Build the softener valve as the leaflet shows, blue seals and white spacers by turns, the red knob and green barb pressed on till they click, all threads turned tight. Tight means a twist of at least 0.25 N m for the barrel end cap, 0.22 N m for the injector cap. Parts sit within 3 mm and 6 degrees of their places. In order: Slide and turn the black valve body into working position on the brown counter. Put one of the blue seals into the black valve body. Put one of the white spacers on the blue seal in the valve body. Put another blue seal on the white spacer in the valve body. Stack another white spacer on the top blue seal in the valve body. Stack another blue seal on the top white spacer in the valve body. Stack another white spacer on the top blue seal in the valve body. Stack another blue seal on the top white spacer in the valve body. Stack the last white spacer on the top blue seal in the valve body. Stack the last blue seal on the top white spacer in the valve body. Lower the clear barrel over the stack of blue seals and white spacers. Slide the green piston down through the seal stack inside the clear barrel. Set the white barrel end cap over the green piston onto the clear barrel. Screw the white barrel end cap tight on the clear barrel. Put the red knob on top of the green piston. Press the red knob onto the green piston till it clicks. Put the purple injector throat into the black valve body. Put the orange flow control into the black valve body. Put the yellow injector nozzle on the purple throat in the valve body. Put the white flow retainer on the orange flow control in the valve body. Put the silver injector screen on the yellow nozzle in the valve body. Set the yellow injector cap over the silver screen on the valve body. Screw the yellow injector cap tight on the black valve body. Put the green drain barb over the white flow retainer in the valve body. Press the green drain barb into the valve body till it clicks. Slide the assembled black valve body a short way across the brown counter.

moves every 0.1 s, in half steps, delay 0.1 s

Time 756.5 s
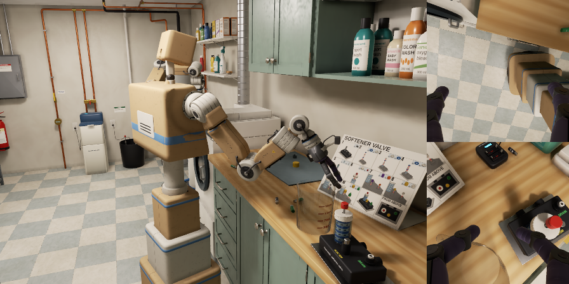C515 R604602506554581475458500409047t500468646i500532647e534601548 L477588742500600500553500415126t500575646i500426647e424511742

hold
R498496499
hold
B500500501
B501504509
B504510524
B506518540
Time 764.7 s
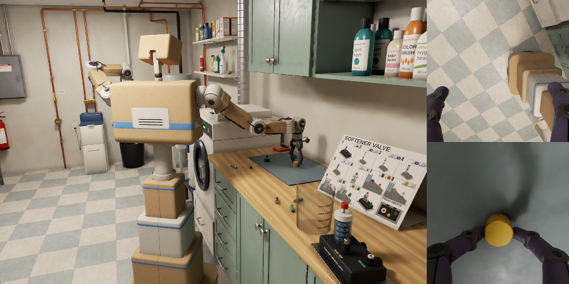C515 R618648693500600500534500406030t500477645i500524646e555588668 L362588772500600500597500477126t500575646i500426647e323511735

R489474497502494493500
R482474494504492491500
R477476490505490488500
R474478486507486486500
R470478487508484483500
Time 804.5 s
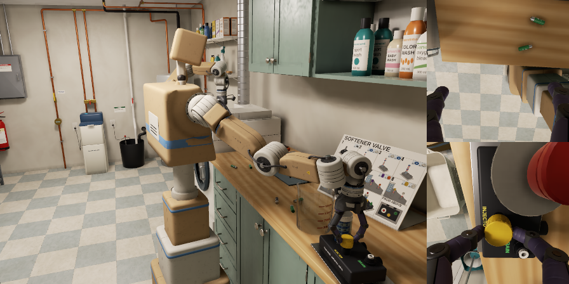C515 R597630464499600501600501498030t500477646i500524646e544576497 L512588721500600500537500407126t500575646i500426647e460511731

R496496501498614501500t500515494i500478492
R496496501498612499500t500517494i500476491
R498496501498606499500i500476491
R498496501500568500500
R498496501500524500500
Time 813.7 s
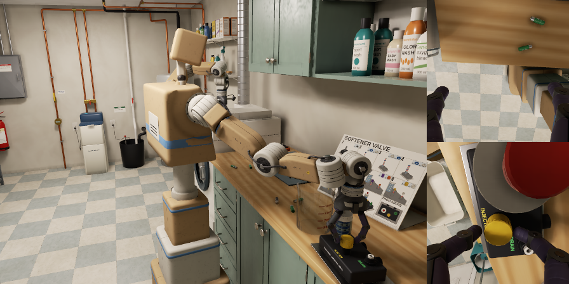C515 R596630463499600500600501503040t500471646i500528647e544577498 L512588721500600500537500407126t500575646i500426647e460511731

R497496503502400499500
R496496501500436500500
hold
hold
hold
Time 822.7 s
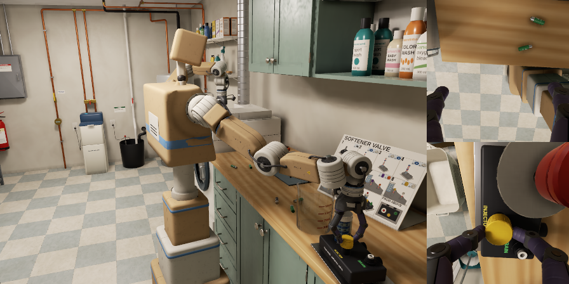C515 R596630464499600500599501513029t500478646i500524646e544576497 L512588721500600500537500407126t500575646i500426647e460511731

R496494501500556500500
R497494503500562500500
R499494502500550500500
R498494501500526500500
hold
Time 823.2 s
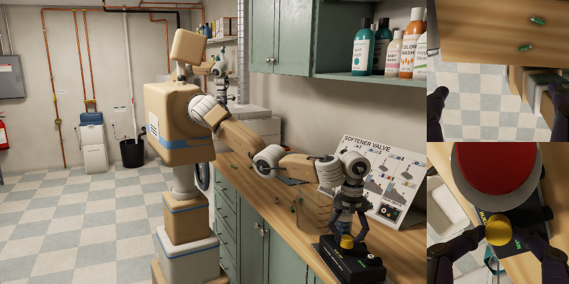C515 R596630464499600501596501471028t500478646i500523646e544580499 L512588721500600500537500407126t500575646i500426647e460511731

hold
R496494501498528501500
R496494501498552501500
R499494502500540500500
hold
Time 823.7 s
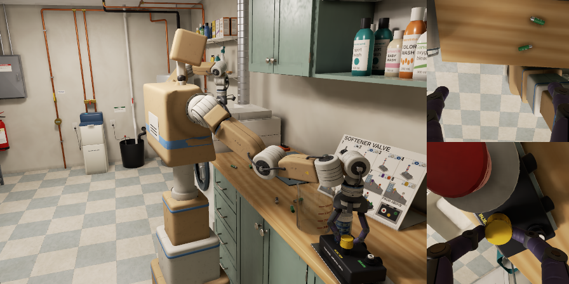C515 R596630463499600500588501452028t500478646i500523646e543581500 L512588721500600500537500407126t500575646i500426647e460511731

hold
hold
R499494502500530500500
R499494502500552500500
R499496504500540500500
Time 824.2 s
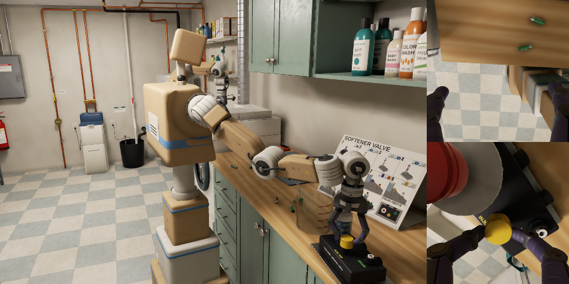C515 R596630463499600501580501440028t500478646i500523646e543581500 L512588721500600500537500407126t500575646i500426647e461511731

Ri500471487
hold
hold
Rt500517493i500477491
Rt500506498i500492498
Rt500499500i500501500
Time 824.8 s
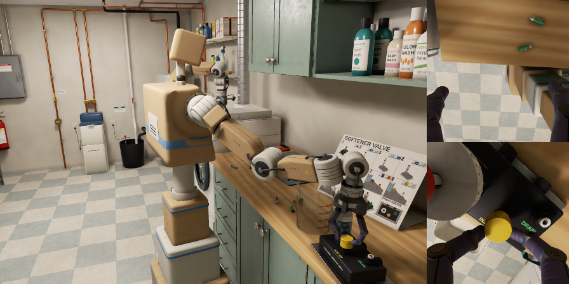C515 R596630463499600501569501428027t500478646i500522646e543582501 L512588721500600500537500407126t500575646i500426647e461511731

R502494506499502498500t500497500i500503500
Rt500496500i500504500
Rt500494500i500507500
Rt500494500
Rt500497500i500503500
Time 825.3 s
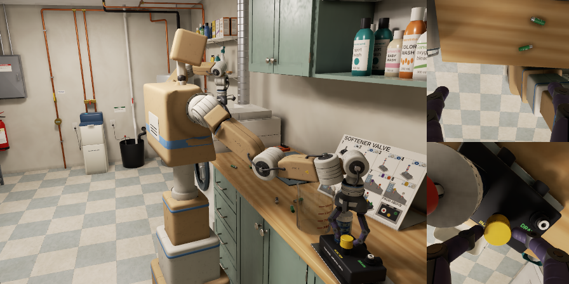C515 R597630464500600500568501427038t500472646i500527646e543582501 L513588721500600500537500407126t500575646i500426647e460511731

hold
hold
Ri500501500
R499496502500498500500
hold
R496494501500500500500
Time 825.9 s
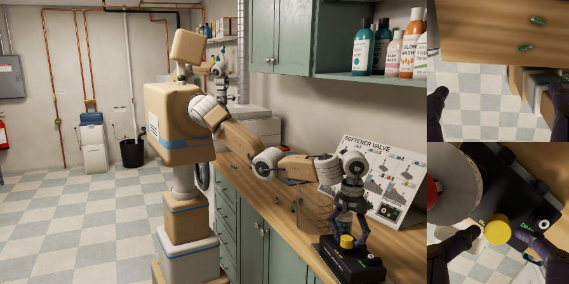C515 R596630464499600500569501428045t500469646i500530647e543582501 L512588721500600500537500407126t500575646i500426647e460511731

R496488501500502500500
R498480499501504498500
R502468493503508495500
R507458488506512492500
R513456488510518489500
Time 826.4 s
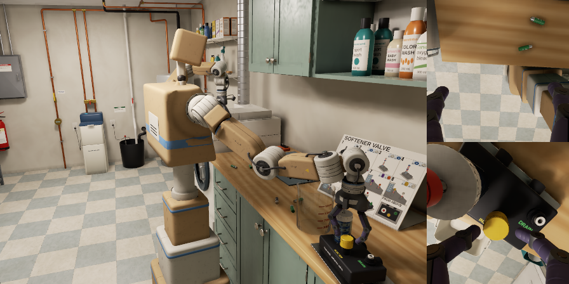C515 R597627463501600502567500425045t500469646i500531647e544581501 L512588721500600500537500407126t500575646i500426647e460511731

R515454488512526484500
R517458494512528482500
R518462497510530481500
R517468504510530481500
R517468508510530481500
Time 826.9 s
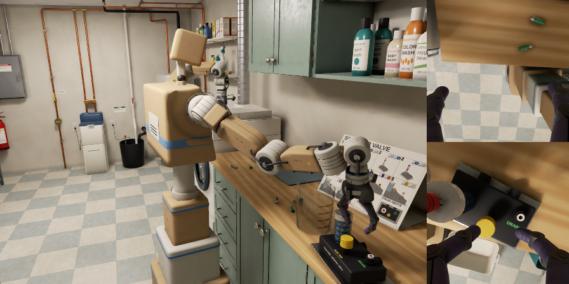C515 R602616460516598509549501413045t500469646i500531647e546576499 L512588721500600500537500407126t500575646i500426647e460511731

R516472514508528481500
R513474517506528482500
R510474522503530481500
R509476527503530481500
R508476529503530481500
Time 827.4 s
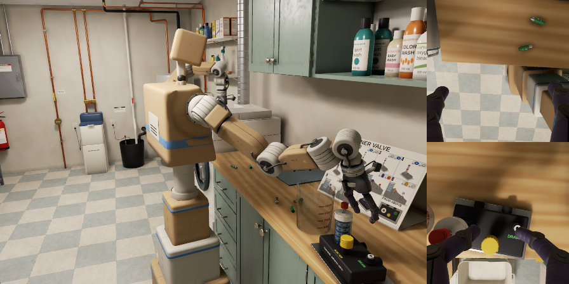C515 R607609464535593509523500403045t500469646i500531647e548581507 L512588721500600500537500407126t500575646i500426647e460511731

R504476532503528481500
R503478536501528481500e498530554
R502480539499530480500
R501480537499528482500
R501480535499526482500
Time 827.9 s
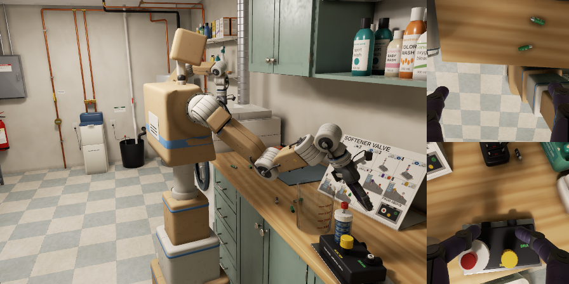C515 R610604472552585498496500400045t500469646i500531647e547590520 L512588721500600500537500407126t500575646i500426647e460511731

R501484527498520486500
R499490519500512492500
R498494509501504496500
R499496502499502498500
hold
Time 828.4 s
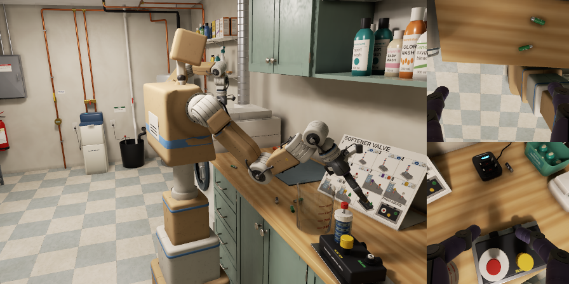C515 R611601478560579488480501402045t500469646i500531647e543596527 L512588721500600500537500407126t500575646i500426647e460511731

hold
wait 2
R498498499
R499498496
hold
R498498499
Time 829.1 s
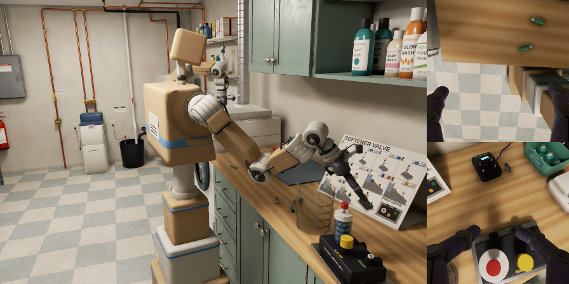C515 R611601478560579488480500402045t500469646i500531647e543596527 L512588721500600500537500407126t500575646i500426647e460511731

hold
hold
B500501502
B500506509
B500514519
B500521529
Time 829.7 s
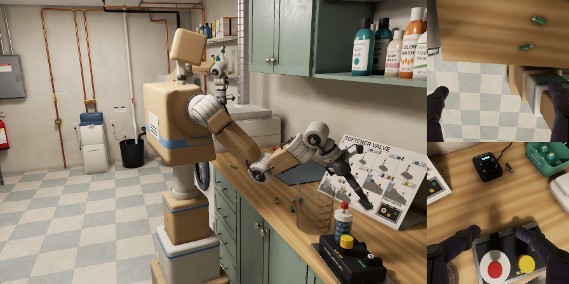C515 R612602480560579489481500402045t500469646i500531647e543596529 L511587722500600500538500408126t500575646i500426647e459511732

B500528540
B500534549
B499540556
B498546563
B498550570
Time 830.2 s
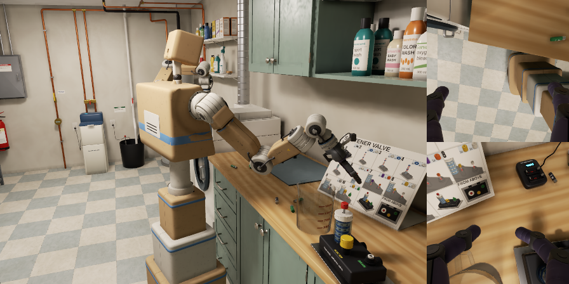C515 R622601519561579498496500400045t500469646i500531647e547596557 L485588743500600500552500415126t500575646i500426647e432511744

B498553575
B498556580
B497557581
B497558582
B497559583
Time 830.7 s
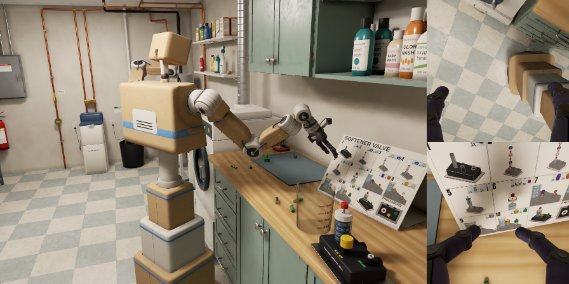C515 R625601591560579515524500403045t500469646i500531647e543596606 L432588769500600500574500432126t500575646i500426647e380511755

B497557580
B497556579
B498552573
B498548568
B499543560
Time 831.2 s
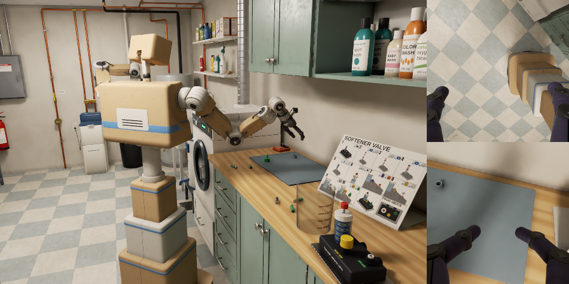C515 R606601665553579531551500414045t500469646i500531647e523596655 L370588779500600500590500456126t500575646i500426647e325511751

B499538554
B499532545
B500524535
B500517525
B500510514
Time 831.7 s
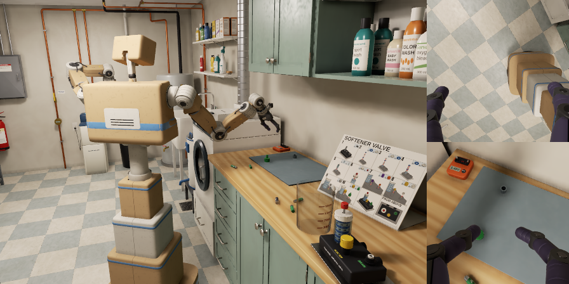C515 R584601707546579541566500425045t500469646i500531647e504596682 L330588776500600500596500474126t500575646i500426647e292511740

hold
hold
hold
hold
hold
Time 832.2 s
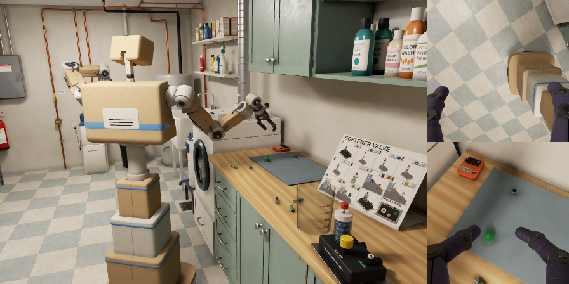C515 R581601712545579542568500426045t500469646i500531647e501596686 L326588774500600500597500476126t500575646i500426647e288511738

R496510501500502500500
R495528505499506502500
R495554512497512503500
R494574516497516505500
R492588517497518505500
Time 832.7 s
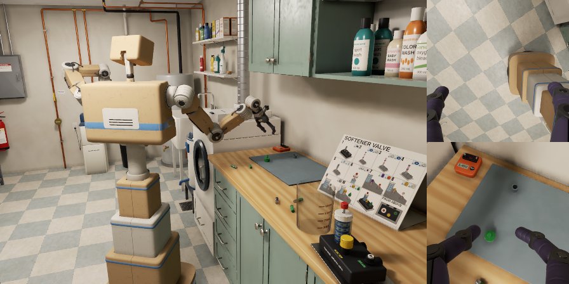C515 R581607713546580539564500424045t500469646i500531647e499599683 L326588775500600500597500476126t500575646i500426647e288511738

R492590517497518505500
R492590517497518505500
R493584514497516503500
R496560507499510502500
R497540503
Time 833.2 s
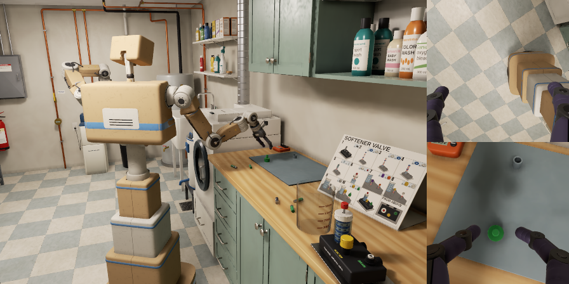C515 R579632718547583528551500414045t500469646i500531647e495606671 L326588774500600500597500476126t500575646i500426647e288511738

R496520501500502500500
R498504499
R499494498500500500500
hold
R500498500
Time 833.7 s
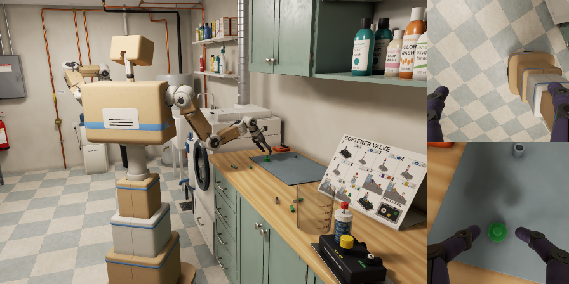C515 R579637719547584527549500413045t500469646i500531647e495607670 L326588774500600500597500476126t500575646i500426647e288511738

R500506500
R502514499
R502528499
R500538500
R499540498
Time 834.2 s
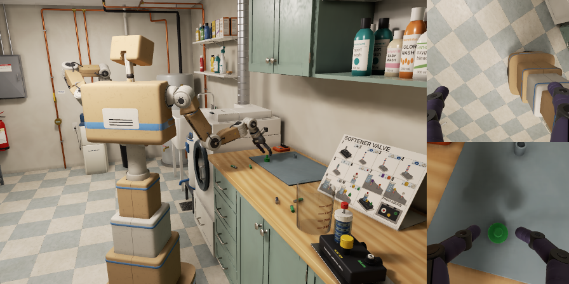C515 R579641719547584527549500413045t500469646i500531647e494607670 L326588775500600500597500476126t500575646i500426647e288511738

R499534498
R498522499
R498512499
hold
hold
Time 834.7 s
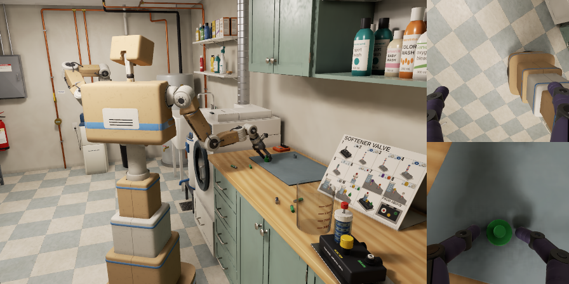C515 R579649719547584527549500413045t500469646i500531647e493608670 L326588775500600500597500476126t500575646i500426647e288511738

hold
hold
hold
R498496499
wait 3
Rt500505500i500495500
hold
Rt500505500i500495500
Rt500505500i500495500
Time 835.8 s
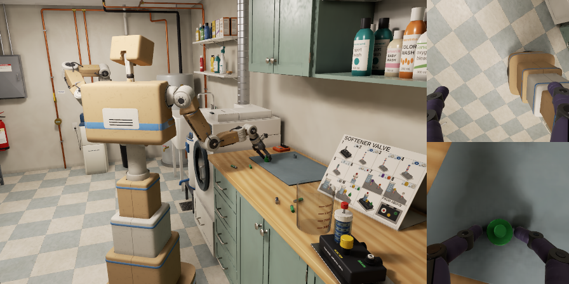C515 R579649719547584527549500413039t500473646i500528647e493608669 L326588775500600500597500476126t500575646i500426647e288511738

Rt500505500i500495500
Rt500505500i500495500
Rt500501500i500499500
Rt500505498i500493498
Rt500509497i500487496
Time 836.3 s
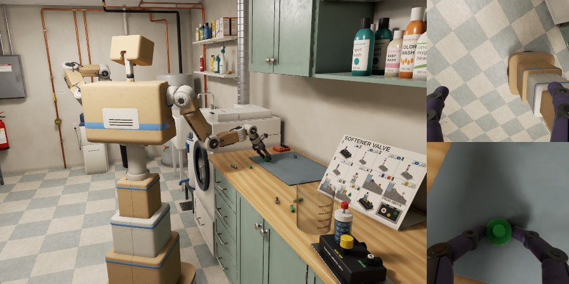C515 R579649719547584527549500413030t500477647i500524647e493608670 L326588775500600500597500476126t500575646i500426647e288511738

Rt500511496i500483494
R499494498
R499490498t500511496i500483494
R499484498
R499476498
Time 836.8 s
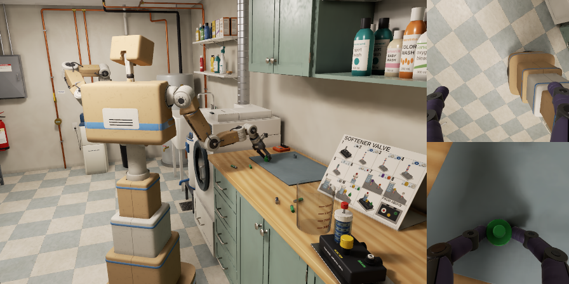C515 R579648719547584527549500413027t500479646i500523646e493608670 L326588775500600500597500476126t500575646i500426647e288511738

R501468498
R504464499500502500500
R508454498500504500500
R514438496500504500500
R517422495500506500500
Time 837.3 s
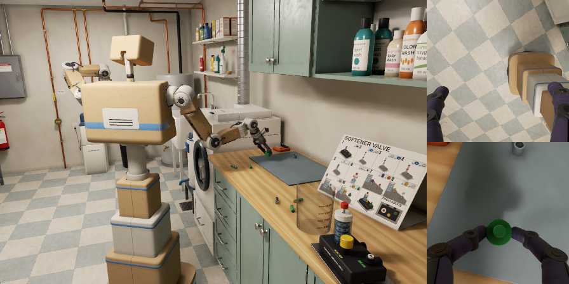C515 R581639719548584526548500412027t500479646i500523646e495606670 L326588775500600500597500476126t500575646i500426647e288511738

R523406494500508500500
R528398495500508500500
R530394494500508500500
R527396493500510500500
R527398493500510500500
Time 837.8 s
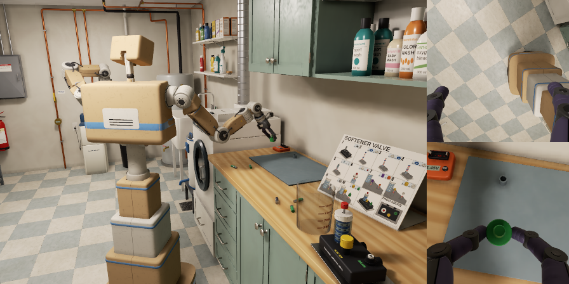C515 R588614718550584522541500409027t500479646i500523646e506598673 L326588775500600500597500476126t500575646i500426647e288511738

R521416494501508502500
R515440496
R509464496500502500500
R503482497
hold
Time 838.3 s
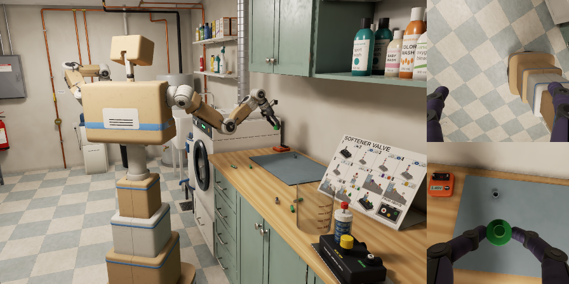C515 R593598717550584519537500407027t500479646i500523646e516588676 L326588775500600500597500476126t500575646i500426647e288511738

hold
hold
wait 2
B500497496
B500492487
B500486477
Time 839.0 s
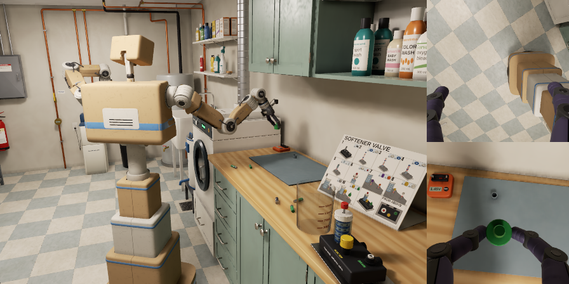C515 R593598716551584519536500407027t500479646i500523646e517587676 L327588775500600500597500475126t500575646i500426647e289511738

B499481467
B499475459
B499470451
B498465443
B497461435
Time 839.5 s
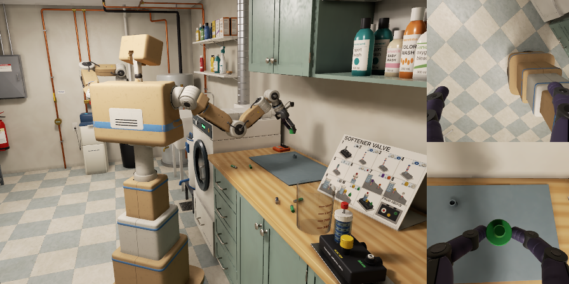C515 R611598682553584512522500402027t500479646i500523646e528587656 L356588780500600500592500461126t500575646i500426647e309511748

B497457429
B497454424
B497453421
B496451419
B496449415
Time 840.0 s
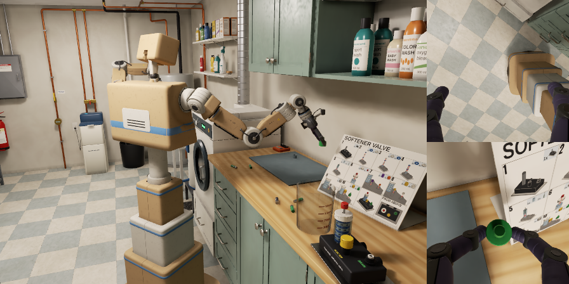C515 R630598614554584497495500400027t500479646i500523646e542587614 L411588776500600500578500438126t500575646i500426647e355511759

R497498497 B496449416
B496450418
B496452420
B496454423
B497456427
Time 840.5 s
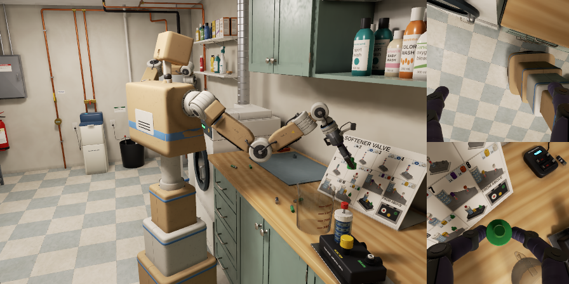C515 R629598535551584481465500406027t500479646i500523646e544588560 L469588755500600500556500417126t500575646i500426647e410511755

B497458432
B498463438
B498468446
B498472454
B499477463
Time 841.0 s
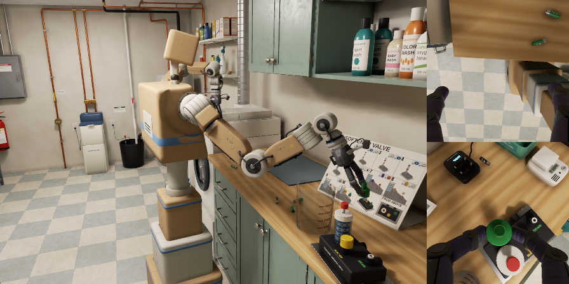C515 R612598477545584470445500417027t500479646i500523646e535588520 L506588728500600500536500407126t500575646i500426647e452511741

B500482471
B500489481
B500495491
hold
hold
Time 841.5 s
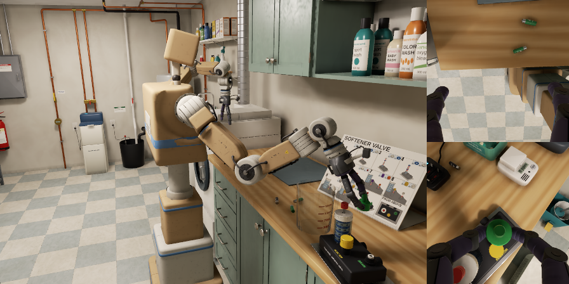C515 R603598459542584467438500421027t500479646i500523646e528588505 L517588718500600500528500404126t500575646i500426647e466511733

hold
hold
hold
hold
hold
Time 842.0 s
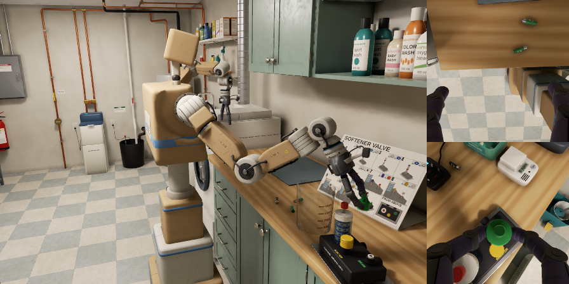C515 R603598459542584467438500421027t500479646i500523646e529587505 L517588718500600500528500404126t500575646i500426647e466511733

R498508501
R497526497
R498552492500502500500
R499570490500504500500
R501580489499504498500
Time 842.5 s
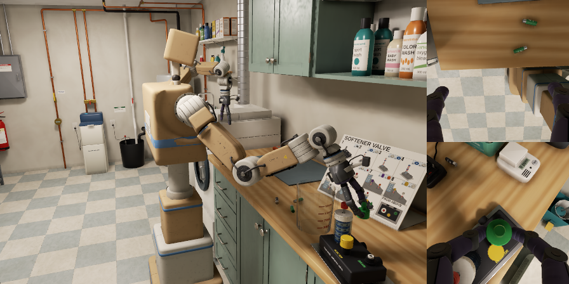C515 R603606458542584466437500422027t500479646i500523646e527590506 L517588718500600500528500404126t500575646i500426647e466511733

R500584492499504498500
R497580495
R495566497498502501500
R494546500
R494528502499502498500
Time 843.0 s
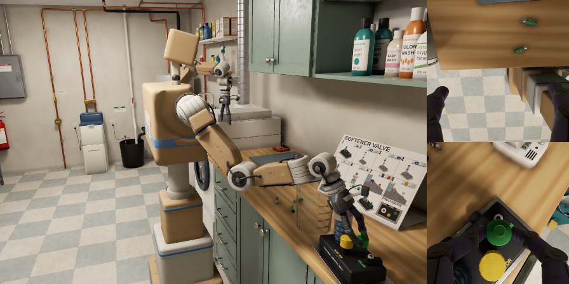C515 R604627456541584465435500424027t500479646i500523646e523596509 L517588718500600500528500404126t500575646i500426647e466511733

R496510501
hold
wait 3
R501496498
R509496494
R515498488
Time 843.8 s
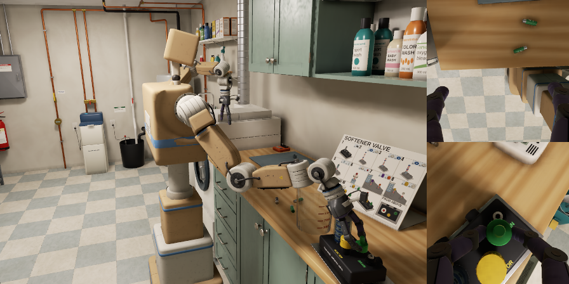C515 R604630456542584465435500424027t500479646i500523646e522597510 L517588718500600500528500404126t500575646i500426647e466511733

R521500484
R519500485
R512500491
R505502495
R499504498
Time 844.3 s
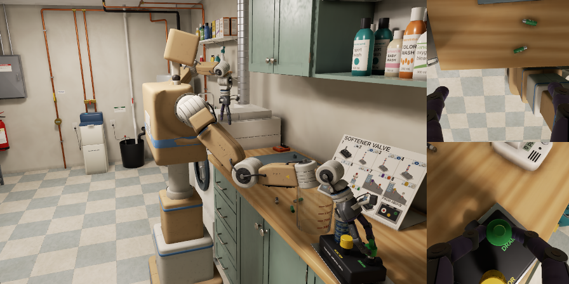C515 R609631453541584465435500424027t500479646i500523646e527592508 L517588718500600500528500404126t500575646i500426647e466511733

R498506501
R497512503
R496512501
R496512501
R496508501
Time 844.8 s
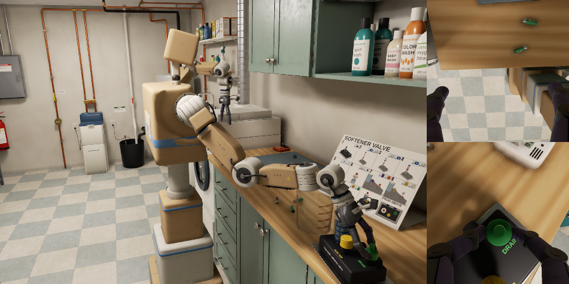C515 R609634452542584465435500424027t500479646i500523646e527592509 L517588718500600500528500404126t500575646i500426647e466511733

R498504501
hold
hold
hold
hold
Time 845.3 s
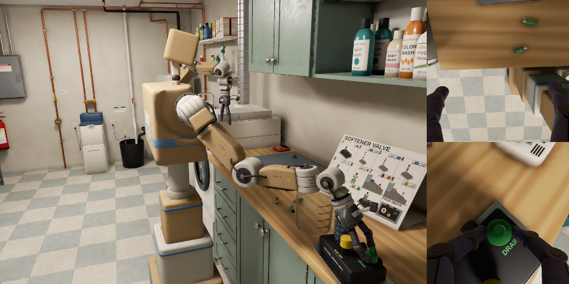C515 R609636452542584465435500424027t500479646i500523646e527592509 L517588718500600500528500404126t500575646i500426647e466511733

Rt500508498i500487496
R496496501500498500500t500503499i500495499
R496494501t500499500i500501500
R497490503500500500500t500497500i500503500
R497484503t500497500i500504500
R496480501
